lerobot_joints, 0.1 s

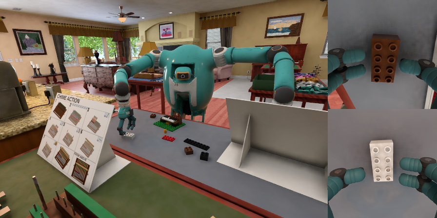R joints 78 37 -68 59 80 -82 -145, 583 -176 35, 0 0 -100, -100 -5 0, 42, tips 0 -30 129, 12 29 131, -12 29 130. L joints 71 84 -91 79 -76 58 -20, 438 520 11, 0 -1 -100, 90 -44 0, 42, tips 0 30 129, 12 -29 130, -12 -29 130. Torso joints 480. Base. Camera 1238 314 436, -87 -36 -33, -37 93 -4
{"right_j1.pos": 78.4, "right_j2.pos": 36.7, "right_j3.pos": -68.1, "right_j4.pos": 59.1, "right_j5.pos": 79.7, "right_j6.pos": -82.0, "right_j7.pos": -145.4, "right_grip.pos": 33, "right_thumb_x.pos": 0.0, "right_thumb_y.pos": -30.1, "right_thumb_z.pos": 129.4, "right_index_x.pos": 11.5, "right_index_y.pos": 28.9, "right_index_z.pos": 130.9, "right_middle_x.pos": -11.5, "right_middle_y.pos": 28.6, "right_middle_z.pos": 130.3, "left_j1.pos": 70.8, "left_j2.pos": 83.5, "left_j3.pos": -91.4, "left_j4.pos": 78.7, "left_j5.pos": -76.1, "left_j6.pos": 58.2, "left_j7.pos": -19.9, "left_grip.pos": 33, "left_thumb_x.pos": 0.0, "left_thumb_y.pos": 29.9, "left_thumb_z.pos": 129.0, "left_index_x.pos": 11.5, "left_index_y.pos": -28.8, "left_index_z.pos": 130.3, "left_middle_x.pos": -11.5, "left_middle_y.pos": -28.7, "left_middle_z.pos": 130.4, "t1.pos": 480.2, "forward.pos": 0.0, "left.pos": 0.0, "turn_left.pos": 0.0}

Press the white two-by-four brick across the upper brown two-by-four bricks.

{"right_j1.pos": 78.4, "right_j2.pos": 36.7, "right_j3.pos": -68.1, "right_j4.pos": 59.1, "right_j5.pos": 79.7, "right_j6.pos": -82.0, "right_j7.pos": -145.4, "right_grip.pos": 33, "right_thumb_x.pos": 0.0, "right_thumb_y.pos": -30.5, "right_thumb_z.pos": 129.4, "right_index_x.pos": 11.5, "right_index_y.pos": 29.0, "right_index_z.pos": 130.8, "right_middle_x.pos": -11.5, "right_middle_y.pos": 28.5, "right_middle_z.pos": 130.2, "left_j1.pos": 70.8, "left_j2.pos": 83.5, "left_j3.pos": -91.4, "left_j4.pos": 78.7, "left_j5.pos": -76.2, "left_j6.pos": 58.2, "left_j7.pos": -19.9, "left_grip.pos": 26, "left_thumb_x.pos": 0.0, "left_thumb_y.pos": 24.9, "left_thumb_z.pos": 129.0, "left_index_x.pos": 11.5, "left_index_y.pos": -24.3, "left_index_z.pos": 130.3, "left_middle_x.pos": -11.5, "left_middle_y.pos": -24.2, "left_middle_z.pos": 130.4, "t1.pos": 480.2, "forward.pos": 0.0, "left.pos": 0.1, "turn_left.pos": 0.0}
